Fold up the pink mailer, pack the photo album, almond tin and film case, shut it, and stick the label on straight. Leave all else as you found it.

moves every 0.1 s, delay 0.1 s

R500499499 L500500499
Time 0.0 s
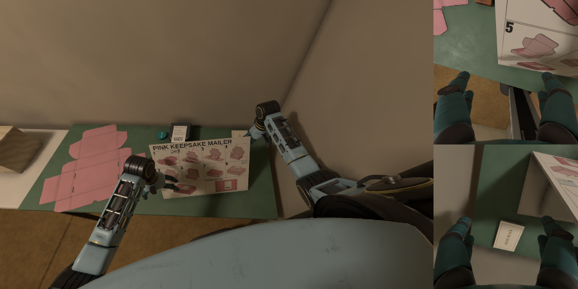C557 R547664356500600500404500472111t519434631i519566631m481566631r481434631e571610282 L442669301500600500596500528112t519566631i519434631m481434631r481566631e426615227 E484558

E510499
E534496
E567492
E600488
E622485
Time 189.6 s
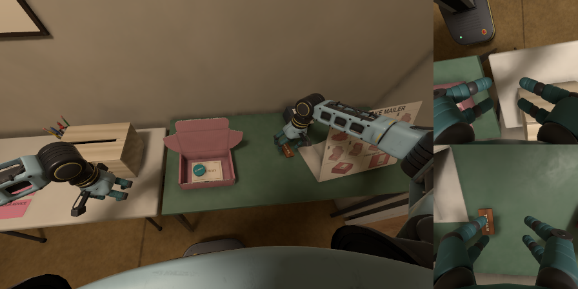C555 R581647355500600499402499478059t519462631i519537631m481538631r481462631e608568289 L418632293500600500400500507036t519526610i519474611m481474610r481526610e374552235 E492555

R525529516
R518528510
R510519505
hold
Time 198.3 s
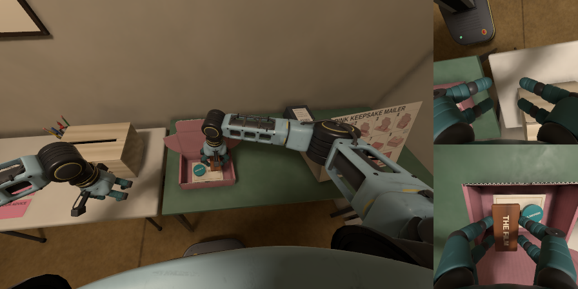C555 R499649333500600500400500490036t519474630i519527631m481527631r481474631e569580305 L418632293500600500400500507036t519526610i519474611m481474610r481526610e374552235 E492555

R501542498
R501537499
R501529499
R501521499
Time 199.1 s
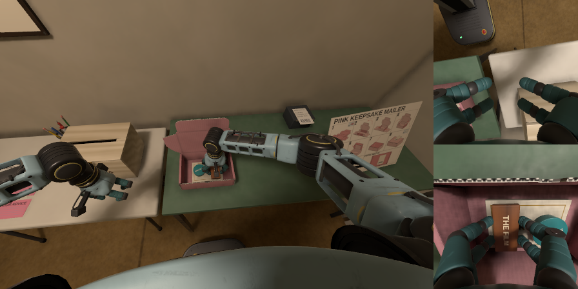C555 R499667333500600500400500490036t519474630i519527631m481527631r481474631e565587302 L418632293500600500400500507036t519526610i519474611m481474610r481526610e374552235 E492555

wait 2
Rt500506499i500489497m500490498r500509498
Rt500501500i500501500m500501500r500501500
Rt500498500i500502500m500502500r500498500
Rt500496500i500504500m500504500r500496500
Rt500496500i500503500m500503500r500496500
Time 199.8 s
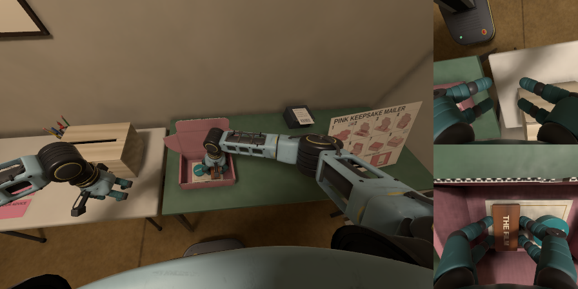C555 R499668333500600500400500490039t519473631i519529631m481529631r481473631e565587302 L418632293500600500400500507036t519526610i519474611m481474610r481526610e374552235 E492555

Rt500497500m500503500
Rt500497500i500502500r500497500
hold
Rr500498500
Ri500501500m500501500
hold
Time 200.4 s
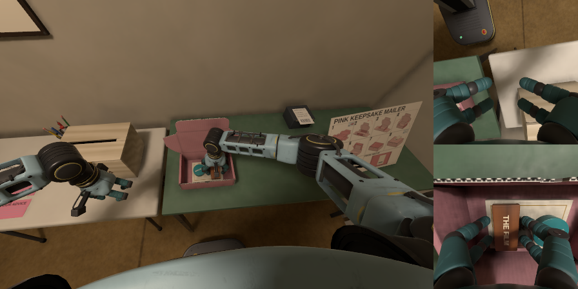C555 R499668333500600500400500490048t519468630i519532631m481533631r481468631e565587302 L418632293500600500400500507036t519526610i519474611m481474610r481526610e374552235 E492555

hold
R501496499
R501490499e502493504
R501478499
R501464499
R501463499
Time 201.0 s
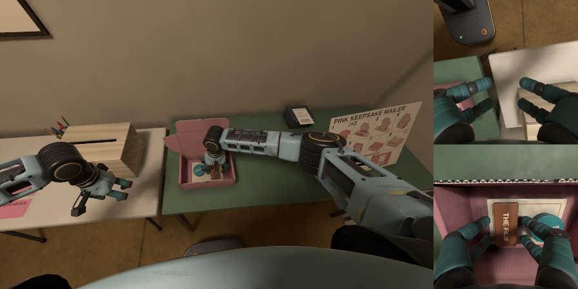C555 R499662333500600500400500490048t519468630i519532631m481533631r481468631e567584304 L418633293500600500400500507036t519526610i519474611m481474610r481526610e374552235 E492555

R501474499
hold
hold
hold
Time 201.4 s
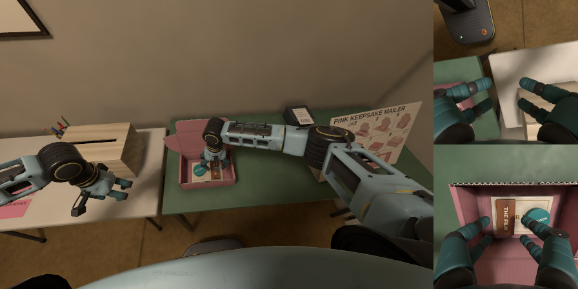C555 R499655333500600500400500490048t519468630i519532631m481533631r481468631e569582305 L418633293500600500400500507036t519526610i519474611m481474610r481526610e374552235 E492555

hold
Lt500502503i500498503m500498503r500502503
Lt500511512i500490512m500489512r500511512
Lt500524519i500475519m500475519r500525519
Lt500532518i500466518m500466518r500534518
Lt500526510i500470511m500470511r500529511
